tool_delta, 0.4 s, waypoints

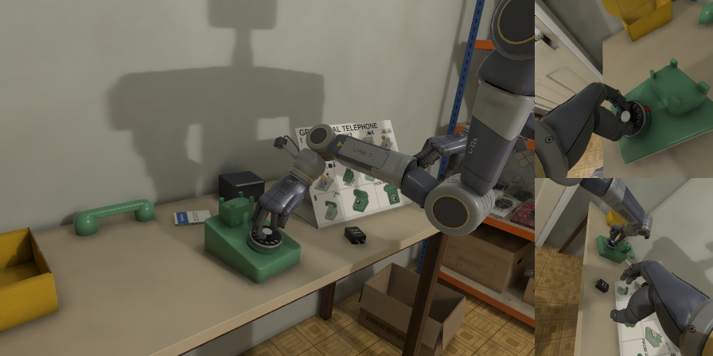R 426 296 875, -34 93 12, -92 -30 -23, 63, tips 14 7 125, 24 85 125, 6 86 126, -9 40 66, -21 39 59. L 20 397 749, -14 98 13, 69 0 73, 23, tips 14 -28 124, 24 -65 125, 6 -67 125, -10 -43 56, -22 -42 51. Base. Camera 489, 2 34 94, 100 -5 0

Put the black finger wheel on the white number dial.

R500500500500500500501t500500500i500501500m500500500r500500500l501501500 L500500501500500500515t500508500i500491500m500494500r500502504l500501503 B500500500
